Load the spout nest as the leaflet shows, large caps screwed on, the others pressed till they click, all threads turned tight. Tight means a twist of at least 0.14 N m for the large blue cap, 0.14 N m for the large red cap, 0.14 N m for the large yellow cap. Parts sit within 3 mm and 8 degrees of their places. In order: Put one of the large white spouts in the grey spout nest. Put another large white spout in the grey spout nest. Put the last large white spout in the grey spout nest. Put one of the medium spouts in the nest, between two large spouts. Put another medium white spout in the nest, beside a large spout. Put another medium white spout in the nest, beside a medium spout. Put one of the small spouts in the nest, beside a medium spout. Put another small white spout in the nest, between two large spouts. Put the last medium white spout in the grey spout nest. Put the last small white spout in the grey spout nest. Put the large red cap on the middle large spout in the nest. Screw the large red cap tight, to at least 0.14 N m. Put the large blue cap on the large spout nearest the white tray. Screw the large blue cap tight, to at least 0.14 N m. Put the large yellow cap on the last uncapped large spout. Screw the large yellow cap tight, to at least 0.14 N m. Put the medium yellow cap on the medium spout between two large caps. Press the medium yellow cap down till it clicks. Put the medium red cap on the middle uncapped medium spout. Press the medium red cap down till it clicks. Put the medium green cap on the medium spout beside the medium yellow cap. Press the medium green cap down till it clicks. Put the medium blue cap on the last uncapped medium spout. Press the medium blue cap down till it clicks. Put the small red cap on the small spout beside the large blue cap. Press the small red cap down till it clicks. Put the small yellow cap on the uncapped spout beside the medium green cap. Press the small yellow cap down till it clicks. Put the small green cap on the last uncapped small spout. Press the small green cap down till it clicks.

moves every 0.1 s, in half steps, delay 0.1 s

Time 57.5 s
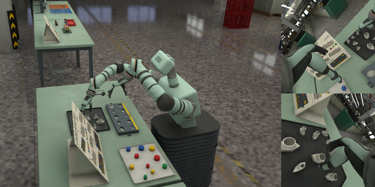C527 R421750670500600500439500421052t513507604i518572606m503572605e469699754 L476690621500600500595500533081t513510603i518411604m503410605e541673574

R500526500m500495500
R500522500t500505500i500496500m500495500
R503512501t500504500i500495500m500495500
R504502500t500504500i500495500m500495500
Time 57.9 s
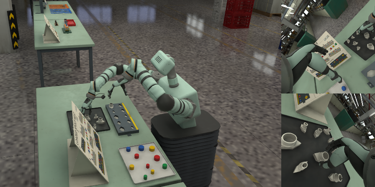C527 R420756670499600500439499421041t513513604i518567606m503566606e469702754 L476690621500600500595500533081t513510603i518411604m503410605e541673574

Rt500504500i500495500m500494500
Ri500494500m500494500
Rt500504500i500494500m500494500
Ri500494500m500494500
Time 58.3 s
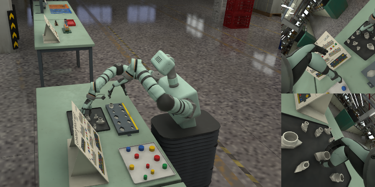C527 R421756670499600500439499421030t513517604i518561606m503559606e469702754 L476690621500600500595500533081t513510603i518411604m503410605e541673574

Rt499504500i500494500m500494500
Rt499504500i500494500m500494500
Rt500504500i500494500m500494500
Rt500501500i500498499m500499499
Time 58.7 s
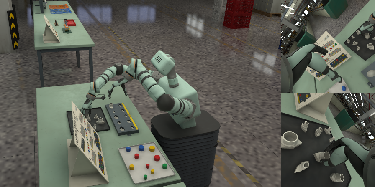C527 R421756670499600500439499421021t513520605i518555606m503553606e469702754 L476690621500600500595500533081t513510603i518411604m503410605e541673574

Rt501506499i500496499m500498499
R503496501t501509498i500496498m500498498
R503484501t501510498i499495499m500496499
R503468501t500509498
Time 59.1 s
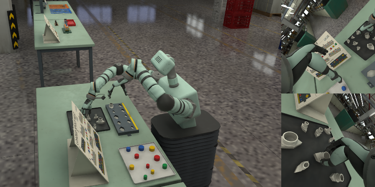C527 R421756670499600500439499421019t513520605i518553605m503552605e469701754 L476690621500600500595500533081t513510603i518411604m503410605e541673574

R510446502500504500500i499494499e504474498
R523430503500510500500e510456504
R561442507500528500500
R600466510500546500500
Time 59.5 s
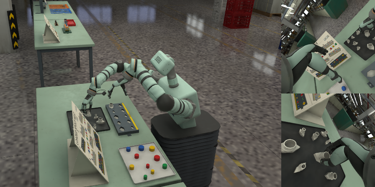C527 R424744670499600500434499425019t513521605i517553606m503552606e471692757 L476690621500600500595500533081t513510603i518411604m503410605e542673574

R616486512500554500500
R618494511500558500500
R616500512501558497500
R613506511501556497500
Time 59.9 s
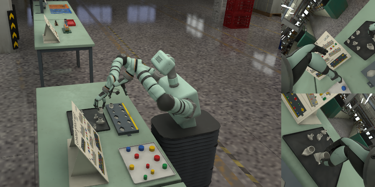C527 R449742673498600499409498458019t513521605i517553606m503552606e475680756 L476690621500600500595500533081t513510603i518411604m503410605e541673574

R600518510502548499500
R579530508502538499500
R548532506502522499500
R521526504502510499500
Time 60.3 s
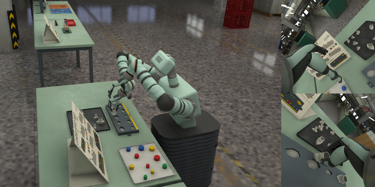C527 R468747674498600499401498490019t513521605i517553606m503552606e477673743 L476690620500600500595500533081t513510603i518411604m503410605e541673574

R507514501
R503502501501500497500
hold
hold
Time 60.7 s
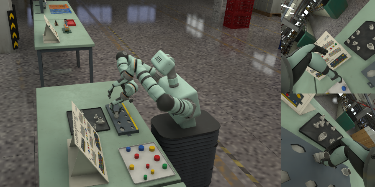C527 R470750675499600500400499492019t513521605i517553606m503552606e476674742 L476690621500600500595500533081t513510603i518411604m503410605e541673574

R503502501500496500500
R501510502501494502500
R501514502
R503514501498498501500
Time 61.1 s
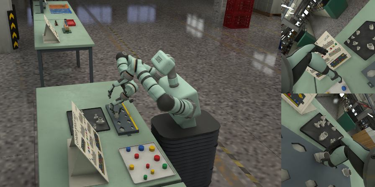C527 R470752675499600500401499490019t513521605i517553606m503552606e475676742 L476690621500600500595500533081t513510603i518411604m503410605e541673574

R503512501
R503510501
R503506501t499508498
hold
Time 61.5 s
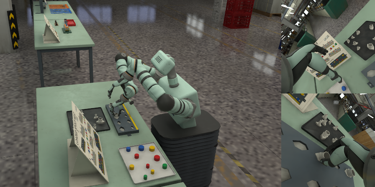C527 R470755675498600500401498489019t513521604i517553606m503552606e474677741 L476690621500600500595500533081t513510603i518411604m503410605e541673574

hold
Rt500504499i500497499m501498499
Rt501500500i500499500m500499500
Rt500499500i500501500m500501500
R503494501t500498500i500502500m500502500
R503484501t500498500i500502500m500503500
R497474499t500497500i500503500m500503500
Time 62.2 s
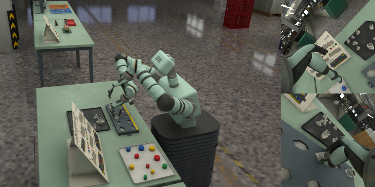C527 R470754675499600499401499489023t513519604i518555606m503553606e475677742 L476690621500600500595500533081t513510603i518411604m503410605e541673574

R481462491t500493500i500510499m500511499
R463454479t500488500i500514499m500515499
R437466464502500499500t500488500i500514499m500515499
R417486452501500497500t500493500
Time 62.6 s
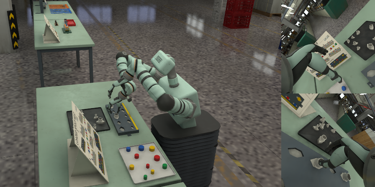C527 R463746671499600500401499489043t513510605i518566605m503566605e475675742 L476690621500600500595500533081t513510603i518411604m503410605e541673574

R417502452t500499500m501504500
R432512461t500501500i500501500
R458516478
R483516490
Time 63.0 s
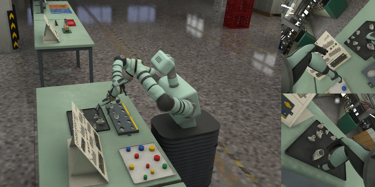C527 R446748662501600501401501489052t513507605i518572605m504572605e472682736 L476690620500600500595500533081t513510603i518411604m503410605e541673574

R497508497
hold
hold
hold
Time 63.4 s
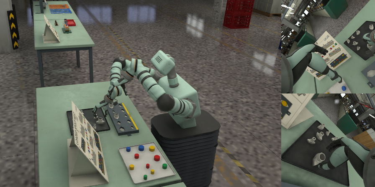C527 R445750661500600500401500489052t513507605i518572605m504572605e472683736 L476690621500600500595500533081t513510603i518411604m503410605e541673574

R501498502
R501504502t500505500i500495500m500495500
R501516502
R501524502t500505500i500495500m500495500
R501526502498500501500t500504500i500495500m500495500
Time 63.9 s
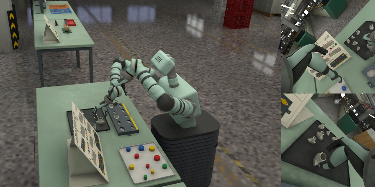C527 R445753661500600500401500489044t513511605i518568605m504568605e471685735 L476690621500600500595500533081t513510603i518411604m503410605e541673574

R501518502t500504500i500495500m500495500
R501506502t500504500i500495500m500495500
Rt500504500i500495500m500495500
Rt500504500i500495500m500495500
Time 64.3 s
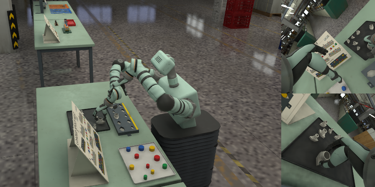C527 R445756661500600499401500489034t513515605i518562605m504562605e470687735 L476690621500600500595500533081t513510603i518411604m503410605e541673574

Rt500504500i500495500m500495500
Rt500504500i500495500m500495500
Rt500505500i500495500m500495500
Rt500505500i500495500m500495500
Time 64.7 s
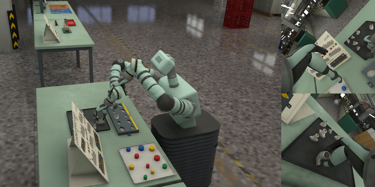C527 R445756661500600499401500489024t513519605i518556605m504556605e470687735 L476690621500600500595500533081t513510603i518411604m503410605e541673574

Rt499500500i500497500m500495500
Rt500503499i500498499m500499499
Rt500508498i500497499m500499499
Rt501510498m500500499
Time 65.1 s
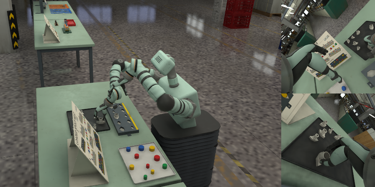C527 R445756661500600499401500489021t513519605i518554605m504553605e470687735 L476690621500600500595500533081t513510603i518411604m503410605e541673574

R503490501i500496499m500498499
R503478501m500497499
R504458500500496500500
R508436499500492500500e514466507
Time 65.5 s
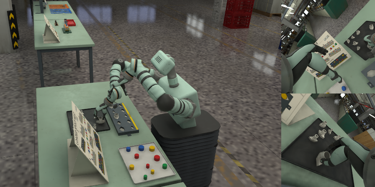C527 R445753661500600499401500488020t513522604i518554605m504554605e471684736 L476690621500600500595500533081t513510603i518411604m503410605e541673574

R520436491500478500500e511474515
R538454482500454500500e501498523
R546476476500438500500
R548490475500434500500
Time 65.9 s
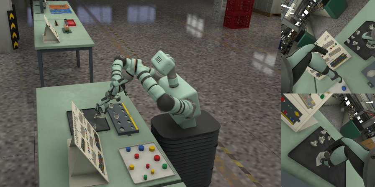C527 R450742658500600500407499464020t513521604i518554605m504554605e472681741 L476690620500600500595500533081t513510603i518411604m503410605e542673574

R550498475499434498500
R551498472499434498500
R551498472500434500500
R552498474499434498500
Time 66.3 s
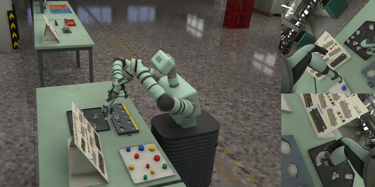C527 R461742652500600500436500423020t513521604i518554605m504554605e470687744 L476690621500600500595500533081t513510603i518411604m503410605e541673574

R552498474499434498500
R550498475499434498500
R552500474499434498500
R552504474499432498500
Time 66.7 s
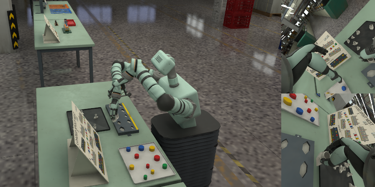C527 R472742646500600500482500402020t513521604i518554605m504554605e468693741 L476690621500600500595500533081t513510603i518411604m503410605e541673574

R548512475499438498500
R543524478499446498500
R531532485499460498500
R517530493498480501500
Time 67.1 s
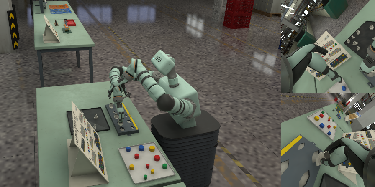C527 R481745641501600501523500403020t513521604i518554605m504554605e467700735 L476690621500600500595500533081t513510603i518411604m503410605e541673574

R508520499498494501500
hold
R502498504500500500500
hold
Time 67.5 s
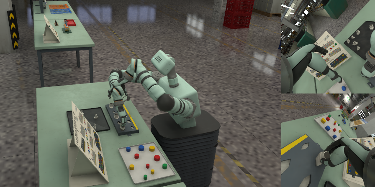C527 R483750640501600500532499405020t513521604i518554605m504554605e466705734 L476690621500600500595500533081t513510603i518411604m503410605e541673574

hold
hold
hold
R501498502
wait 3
R501502497499504498500
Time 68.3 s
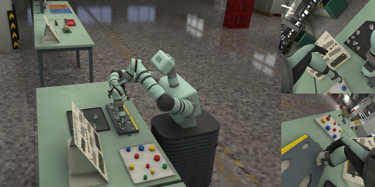C527 R483750640501600500532500405020t513521604i518554605m504554605e466705734 L476690621500600500595500533081t513510603i518411604m503410605e541673574

R500508496499506498500
R501512497499504498500
R502514499
R503514501
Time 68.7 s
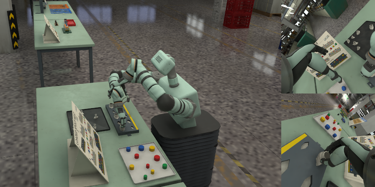C527 R483753639502600499529499404020t513521604i518554605m504554605e466707733 L476690620500600500595500533081t513510603i518411604m503410605e541673574

R502512504
R501506502
hold
R503498501
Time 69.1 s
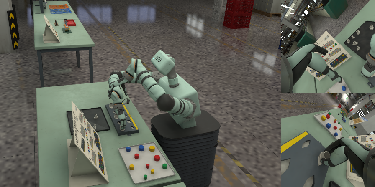C527 R483755639502600499529499404020t513521604i518554605m504554605e466708733 L476690621500600500595500533081t513510603i518411604m503410605e541673574

hold
Rt501505499m500498499
Rt500502500i500499500m500499500
Rt500499500i500501500m500501500
Rt500499500i500502500m500502500
R501494502t500498500i500502500m500502500
R501484502t500498500i500503500m500503500
R497472503500502500500t500495500i500506500m500507500
R479460511500510500500t500490500i500511500m500512500
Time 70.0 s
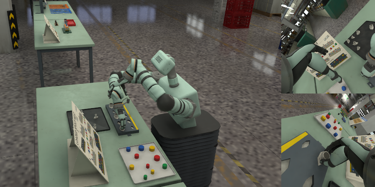C527 R482753639502600499529499404026t513519605i518557605m504557605e466707734 L476690620500600500595500533081t513510603i518411604m503410605e541673574

R453456522500520500500t500492500
R423468534501530502500t500495500m500506500e502476540
R403482543501536502500e503484542
R395492544501538502500e503496544
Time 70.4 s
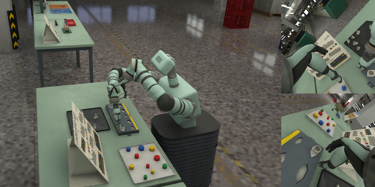C527 R469746645502600499511499401044t513511605i518567605m504568605e467702742 L476690620500600500595500533081t513510603i518411604m503410605e541674574

R392496543501540502500e503498533
R393498534501542502500e503498516
R389496520501544502500
R391496498501546502500
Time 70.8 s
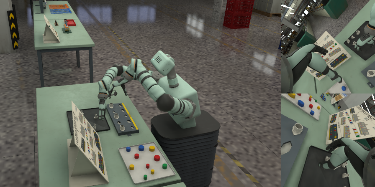C527 R444746653502600499479499402045t513510605i518568605m504568605e467701747 L476690621500600500595500533081t513510603i518411604m503410605e542673574

R394498475501548502500
R400498449502546504500
R412500431502542504500
R428506431502536504500
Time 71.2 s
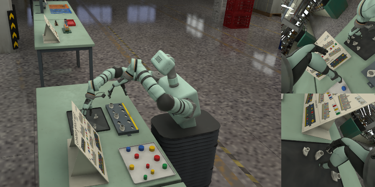C527 R423746648502600500450501413045t513510605i518568605m504568605e467701735 L476690621500600500595500533081t513510603i518411604m503410605e541673574

R442510440500530504500
R464514461500520504500
R485518480500510504500
R497512493
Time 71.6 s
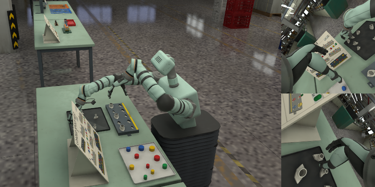C527 R409749636502600500432501427045t513510605i518568605m504568605e471706709 L476690620500600500595500533081t513510603i518411604m503410605e541673574

hold
hold
hold
hold
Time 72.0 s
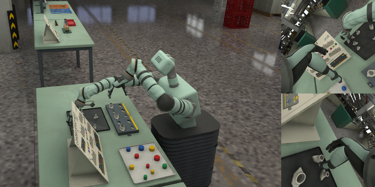C527 R408750635500600500431500427045t513510605i518568605m504568605e471706709 L476690621500600500595500533081t513510603i518411604m503410605e542673574

R506496504
R509496505
hold
hold
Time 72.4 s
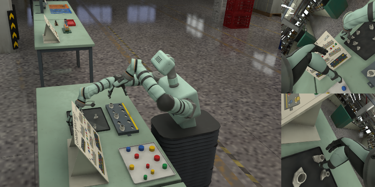C527 R409750635500600500431500427045t513510605i518568605m504568605e471706710 L476690620500600500595500533081t513510603i518411604m503410605e542673574

hold
R503510503t500507500i500495500m500495500
R503524503499500503500
R503526503i500495500m500495500
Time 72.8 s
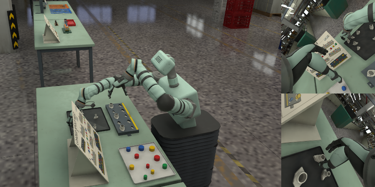C527 R409753635500600500431500427037t513515605i518564605m504565605e471708710 L476690620500600500595500533081t513510603i518411604m503410605e541673574

R504522505t500505500i500495500m500495500
R504512505t500505500i500495500m500495500
Ri500495500m500495500
R505496502t500505500i500495500m500495500
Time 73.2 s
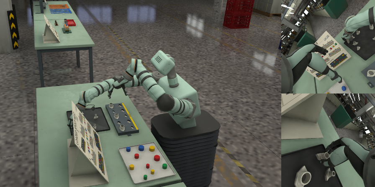C527 R408757635499600500431499427026t513520605i518559605m504559605e470709711 L476690620500600500595500533081t513510603i518411604m503410605e542673574

Rt500505500i500495500m500495500
Rt500505500i500495500m500495500
Rt500505500i500494500m500495500
Rt500505500i500494500m500495500
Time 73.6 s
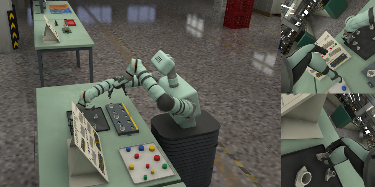C527 R409756635499600500431499427016t513525605i518553606m504554605e470709711 L476690620500600500595500533081t513510603i518411604m503410605e542673574

Rt500502500i500496500m500495500
Rt500504499m500499499
R503496503t500508497i499496498m500499499
R503486503t501510497i499495498
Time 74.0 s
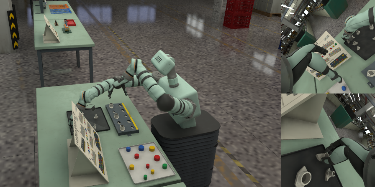C527 R409756635499600500431499427013t513526605i518551606m504552605e471709710 L476690620500600500595500533081t513510603i518411604m503410605e541673574

R504470505t501510497i499494498m500497499
R509446507500502500500e502470499
R518430512500504500500m500496499e499456513
R545440531500512500500
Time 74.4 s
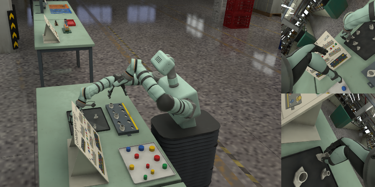C527 R410746636499600500430499428012t513527605i517551606m503552605e470702713 L476690620500600500595500533081t513510603i518411604m503410605e542673574

R576464551500522500500
R592482563499526498500
R598492563499528498500
R603498554501530497500e514444548
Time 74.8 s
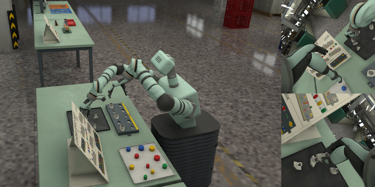C527 R429742648498600499418498443012t513527605i517551606m503551606e470688733 L476690621500600500595500533081t513510603i518411604m503410605e542673574

R607498544503532497500
R611498532503534497500
R614498524501534497500
R614500517501536497500
